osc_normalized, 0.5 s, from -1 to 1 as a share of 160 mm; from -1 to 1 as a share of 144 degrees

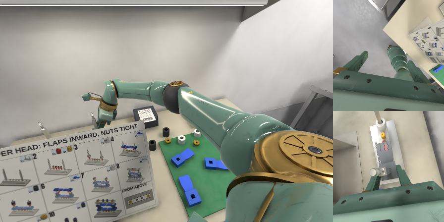R 660 -234 112, 23 45 -86, 88 -48 -1, 43. L 425 304 401, 0 0 -100, 0 -100 0, 110. Base. Head -49 35. Camera 107 -66 565, 54 -61 -58, -75 -66 0

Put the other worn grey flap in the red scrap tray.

[-0.002, -0.003, 0.666, -0.002, 0.001, -0.002, 0.39, 0.000, 0.000, 0.000, 0.000, 0.000, 0.000, -1.00, 0.000, 0.000, 0.000, 0.000, 0.000]
